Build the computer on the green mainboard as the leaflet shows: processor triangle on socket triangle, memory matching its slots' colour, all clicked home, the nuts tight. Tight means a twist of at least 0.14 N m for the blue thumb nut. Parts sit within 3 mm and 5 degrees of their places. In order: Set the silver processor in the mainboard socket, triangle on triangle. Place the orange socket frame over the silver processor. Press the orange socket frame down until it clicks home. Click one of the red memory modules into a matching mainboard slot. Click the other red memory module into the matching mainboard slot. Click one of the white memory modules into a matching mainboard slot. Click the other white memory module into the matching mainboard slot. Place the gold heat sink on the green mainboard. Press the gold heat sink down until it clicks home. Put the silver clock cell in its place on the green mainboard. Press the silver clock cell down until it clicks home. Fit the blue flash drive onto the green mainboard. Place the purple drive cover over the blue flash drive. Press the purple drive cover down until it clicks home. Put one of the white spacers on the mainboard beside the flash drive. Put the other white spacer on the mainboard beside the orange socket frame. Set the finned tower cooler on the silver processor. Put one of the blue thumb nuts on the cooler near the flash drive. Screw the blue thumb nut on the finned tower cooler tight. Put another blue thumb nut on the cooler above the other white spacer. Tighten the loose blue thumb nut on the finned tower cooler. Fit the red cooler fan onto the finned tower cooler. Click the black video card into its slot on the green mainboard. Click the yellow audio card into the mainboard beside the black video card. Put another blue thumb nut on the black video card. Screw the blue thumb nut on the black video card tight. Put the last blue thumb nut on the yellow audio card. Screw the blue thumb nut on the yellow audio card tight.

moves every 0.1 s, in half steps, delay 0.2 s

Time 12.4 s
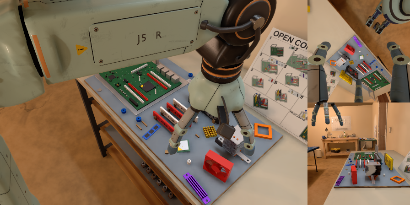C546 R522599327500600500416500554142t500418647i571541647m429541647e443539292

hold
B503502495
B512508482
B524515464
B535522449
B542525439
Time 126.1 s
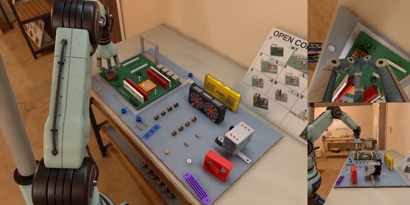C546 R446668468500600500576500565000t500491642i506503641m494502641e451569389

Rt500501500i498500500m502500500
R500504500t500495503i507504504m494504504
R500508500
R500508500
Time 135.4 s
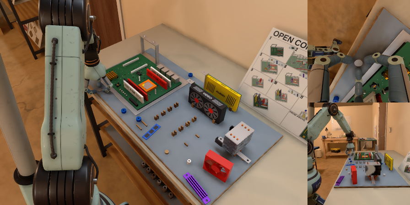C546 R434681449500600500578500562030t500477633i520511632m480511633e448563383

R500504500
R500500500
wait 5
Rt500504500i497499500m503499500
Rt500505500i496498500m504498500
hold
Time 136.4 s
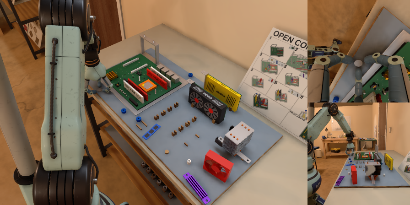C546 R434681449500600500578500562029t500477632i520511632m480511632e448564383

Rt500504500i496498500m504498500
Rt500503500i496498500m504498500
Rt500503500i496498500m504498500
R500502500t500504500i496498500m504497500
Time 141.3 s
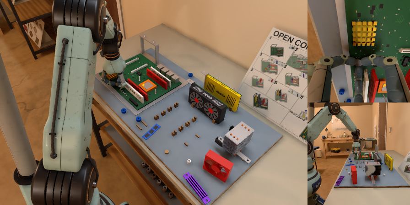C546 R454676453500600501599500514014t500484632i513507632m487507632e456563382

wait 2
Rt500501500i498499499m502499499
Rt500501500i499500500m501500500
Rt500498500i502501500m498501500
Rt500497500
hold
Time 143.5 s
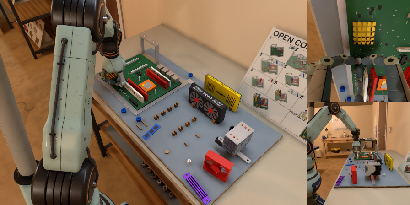C546 R454674453500600500599500514012t500486633i512507633m488508632e456563381

Rt500504500i495497500m505497500
Rt500504500i495497500m504498500
Rt500505500i495497500m505497500
Rt500505500
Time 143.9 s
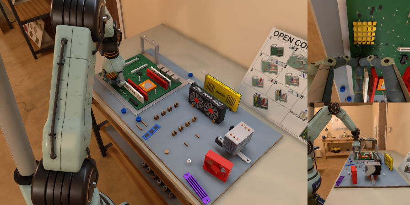C546 R454674453500600501599500515002t500490633i507504633m492505633e456562381

Rt500503498i496497496m504498497
R500502500t500503497i494497495m505497496
Rt500504497i494497496
R500504500t500504498
R500506500
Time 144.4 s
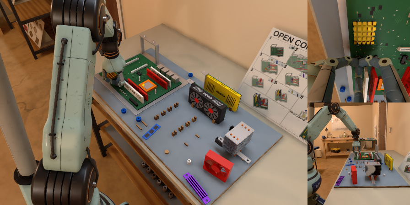C546 R454675453500600501599500514000t500493633i506503634m493504634e456563381

R500508500m505497497
R500508500
R500512500t500503498
R500514500
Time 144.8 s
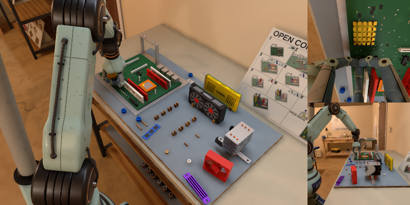C546 R454675453500600501599500514000t500493633i506504634m493504634e456563381

R500518500t500502498i495498497
R498522501t500509494i487493490m513493490
R497522499t500516488i479488479m522488480
R497524499t500520483i474485471m526485472
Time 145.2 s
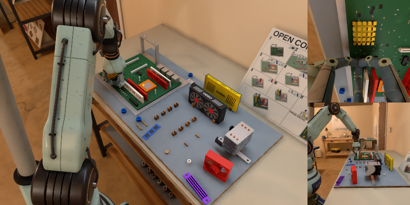C546 R454676453500600501599500514000t500493632i505503632m493503632e456563382

R497526499i474485472m526486473
R499502503500500500500i474485473
R498500501498500501500t500519485
Rt500519484
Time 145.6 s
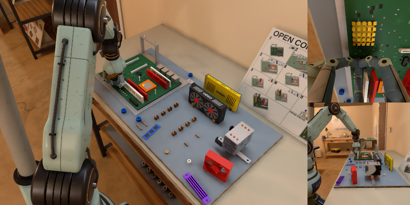C546 R454676453500600501599499515000t500494631i505503632m494503632e456563382

hold
hold
hold
R498492496i475485472m525486473
R499478494497498499500t500509490i484491482m516491483
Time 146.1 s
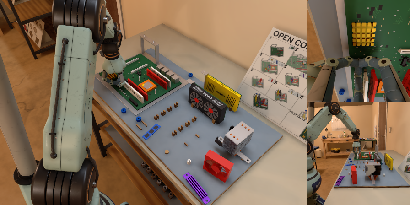C546 R454676453500600501599500514000t500494632i505503632m494503632e456563382

R505468488499490498500t500492497i504502495m497503495
R513466478500476500500t500479501i519511500m482512500
R527470452500450500500t500478503i520513502m481513502
R542474429500426500500t500484503i516510503
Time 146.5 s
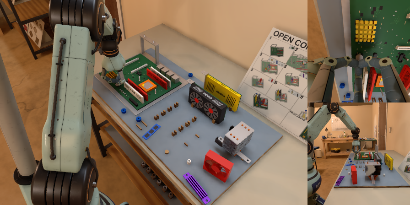C546 R455670450500600500597500523007t500487630i509505629m491505629e457560377

R550482414500412500500m493504501
R552490408499406498500t500499500
R552500408497404499500i501500500
R552506408497402499500
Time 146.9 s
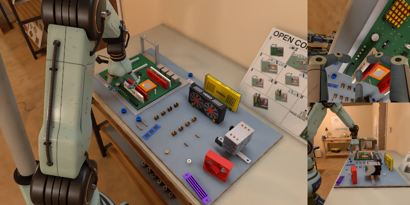C546 R465666433500600501565499576042t500471633i525515632m476515632e460551363

R552514408499404498500t500501500i499499500m500499500
R554518407499404498500
R554522407498404496500
R552526408498404496500
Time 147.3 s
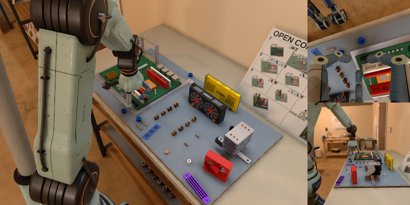C546 R477669412500600501496499600041t500472633i524514632m475514632e463546351

R548526417497412499500
R541524430497426499500
R529518451499448498500
R519512470499468498500
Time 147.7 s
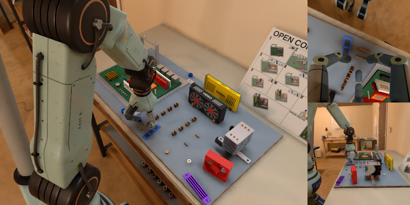C546 R488675393499600501433499574040t500472633i524514632m475514632e464544344

R509506487499486498500
R503502496499496498500
hold
hold
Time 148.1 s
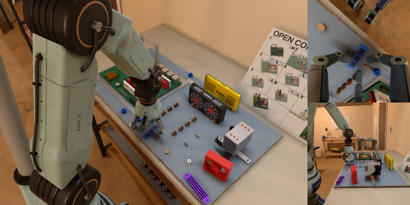C546 R489676390500600501426500567040t500472633i524514632m475514632e465544343

hold
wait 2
R500502500
R500508500498502501500
R500510500
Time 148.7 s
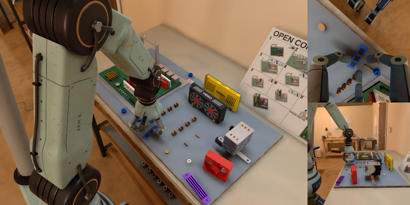C546 R489676390500600500426500567040t500472633i524514632m475514632e465544343

R501510502
R500510500
R500510500
R500510500
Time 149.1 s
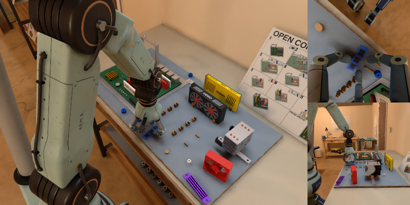C546 R489678390500600499426500568040t500472633i524514632m475514632e466545345

R500510500
R500508500
R500506500
R500504500
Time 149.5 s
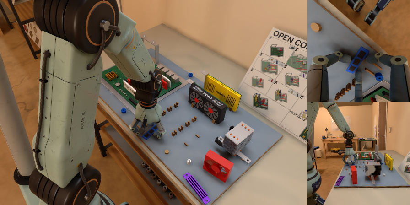C546 R489680391500600500426500568040t500472633i524514632m475514632e467546347

R500504500
hold
R500500500
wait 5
Rt500505500i496497500m504498500
hold
Rm504498500
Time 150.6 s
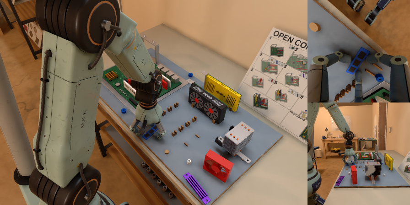C546 R489681390500600500426500568038t500473633i523514632m476514632e467546347

R500502500t500503500i496498500m504498500
Rt500503500i496498500m504498500
Ri496498500m504498500
Rt500498500i501500500m504497500
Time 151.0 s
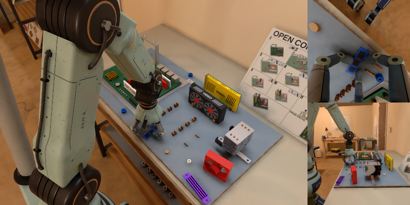C546 R489681390500600500426500568029t500477633i519511632m480512632e467546347

Rm504497500
Rm504496500
Rm504497500
Rt500502499i498499499m501499499
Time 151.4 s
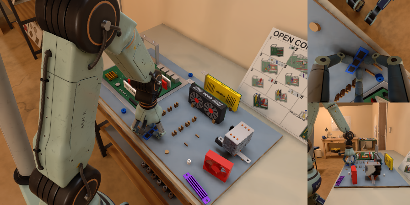C546 R489681391500600500426500568028t500476633i519511632m484510633e467546347

Rt500505498i495497497m503498497
Rt500506498i494497497m504497497
Rt500504499i497498499m503497498
Rm502496498
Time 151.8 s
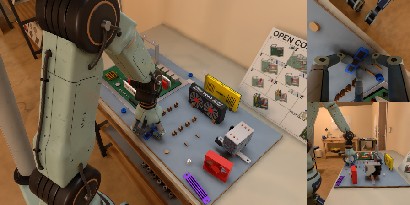C546 R489681390500600500426500568024t500477632i517511631m486510632e467546347

hold
Ri500497499m501496498
R500498500
R500490500
R497480504
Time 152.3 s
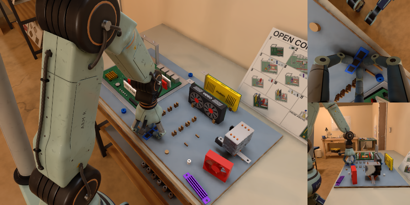C546 R489680390500600499426500568023t500476633i516510631m486510631e467546347

R495470512t500505497i499497499m501496499
R492466529500502500500
R484466557500504500500
R476466584500506500500
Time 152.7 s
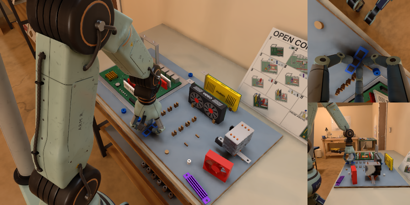C546 R488675393500600500427500568023t500476633i516510631m487509631e465544344

R470466600500506500500
R469470608501506502500
R469476606503506501500
R469482608503506501500
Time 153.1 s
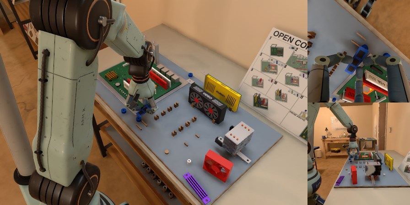C546 R482667414500600499430501571023t500476633i516510631m487509631e464547352

R469488608501506502500i500497500m500495499
R470492605501506502500
R470496605502506499500
R469502608502506499500
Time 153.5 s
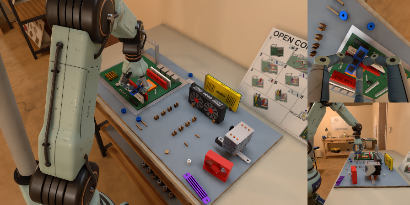C546 R475664441500600499434501575023t500476633i516509631m487509632e464554367

R471508602503506501500
R474512590503504501500
R481516568503504501500
R487520545
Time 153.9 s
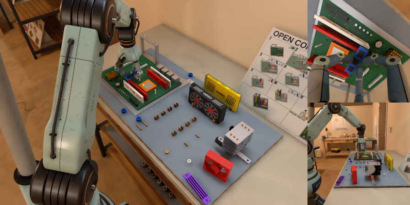C546 R469666462500600499437501577023t500476633i516509631m487509632e461565382

R496518522
R499516507
hold
hold
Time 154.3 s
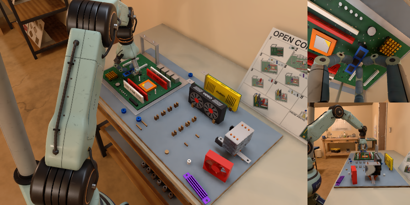C546 R468670466500600500437500578023t500476633i516509631m487509632e461570388

hold
hold
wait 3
R501500502499500498500
R502502504496500497500
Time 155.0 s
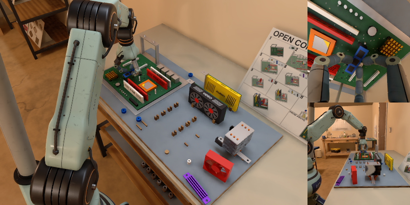C546 R468670466500600500437500578023t500476633i516509631m487509632e461570387

R502506504494500496500
R502508504
R501508502
R499510498
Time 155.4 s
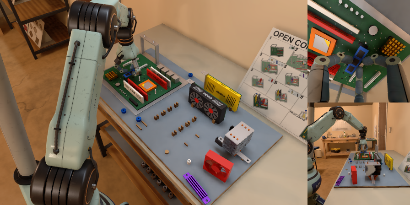C546 R468671467502600497437503578023t500476633i516509631m487509632e460572389

R499512498
R500510500
R501510502
R500510500
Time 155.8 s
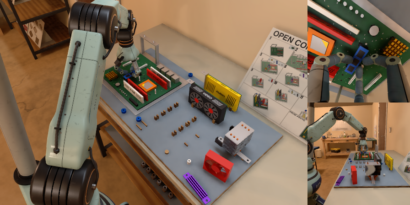C546 R468673467502600497437503578023t500476633i516509631m487509632e460573390

R500510500
R500510500
R500508500
R500506500
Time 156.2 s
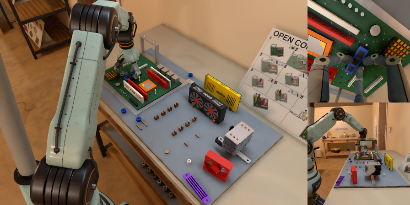C546 R468675467502600497437503578023t500476633i516509631m487509632e461574391

R500506500
R500506500
R500504500
R500504500
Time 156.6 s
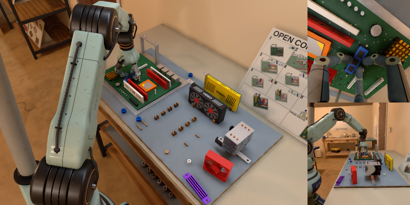C546 R468676467502600497437503578023t500476633i516509631m486509632e461574391

R500506500
hold
R500500500
hold
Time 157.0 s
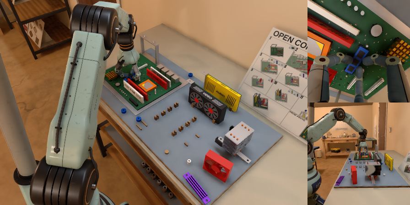C546 R468677467502600497437503578023t500476632i516510632m486509632e461575391

hold
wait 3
Rt500504497m500497499
Rt500501499i500499500m500499500
Rt500499500i501501500m499501500
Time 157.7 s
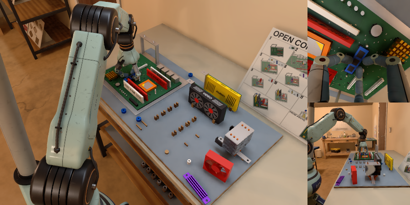C546 R468676467502600497437503578023t500476633i516510632m486509632e461574391

Rt500496500i503502500m497502500
Rt500494500i506503500m494504500
Rt500498500m492504500
Ri504502501
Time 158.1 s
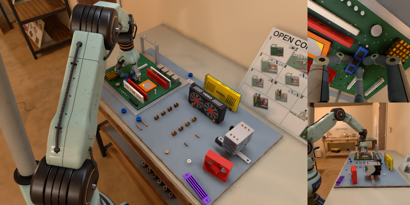C546 R468677467502600497437503578030t500472632i518511632m484511632e461574391

Rt500502500m495502501
Rm496501501
hold
Rm497502501
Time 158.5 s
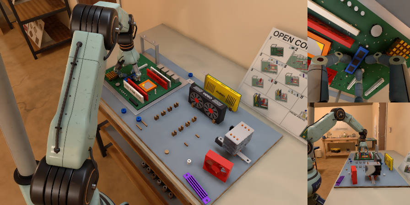C546 R468677467502600497437503578036t500473632i522513632m478512632e461574391

Rm497502502
Rm498502502
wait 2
R500492500t500499500i502501500m497503501
R500482500m497504501
R500474500
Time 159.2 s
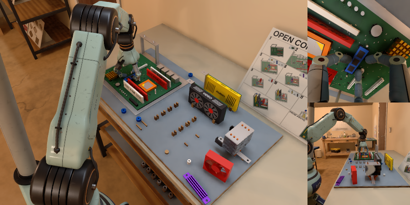C546 R468675467502600497437503578039t500473632i523513633m475514633e461574391

R502470495500504500500m501500499
R511470474500518500500
R523472448500534500500m502498499
R538472420502552499500
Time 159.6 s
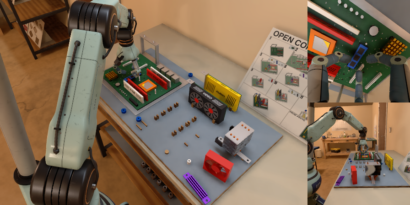C546 R469670464502600497442503582041t500472632i524514633m475515633e461570387

R545474399502566499500
R550476387500570500500
R550480387500566500500
R550482387500562500500
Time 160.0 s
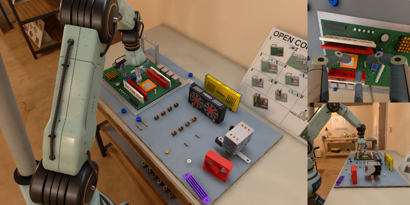C546 R478664444502600499484502599040t500472632i524514633m476514632e464557371

R550482387500560500500
R550482387500556500500
R550484387498552501500
R550488387498548501500
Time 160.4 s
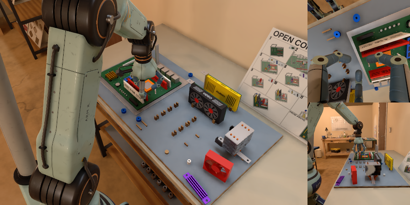C546 R489660419501600500530500596040t500472632i524514633m476514632e465547352

R550490387499544498500
R552490386499542498500
R552492386498538501500
R551496389498532501500
